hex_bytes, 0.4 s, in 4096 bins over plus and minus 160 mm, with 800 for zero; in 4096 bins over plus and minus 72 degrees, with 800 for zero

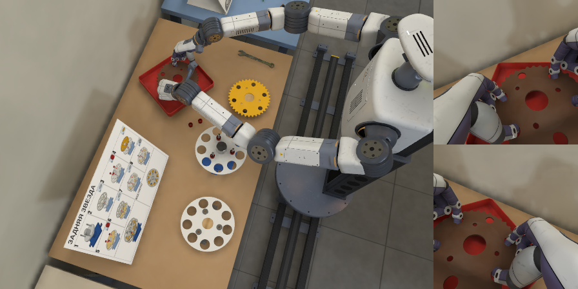R -97 1262 809, -9 94 -33, -96 1 30, 26, tips 16 19 124, 15 74 125, 6 46 63, -10 43 56, -22 42 51. L -132 1263 699, 11 94 32, 95 -1 -31, 25, tips 15 -19 125, 15 -74 125, 6 -45 63, -10 -42 56, -22 -42 51. Base. Camera 1321, 3 94 35, 100 -4 0

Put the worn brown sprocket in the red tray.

774826969800800800E398008008008008008008008008008008008008008008007777E3964800800800E43800800800800800800800800800800800800800800800800800800
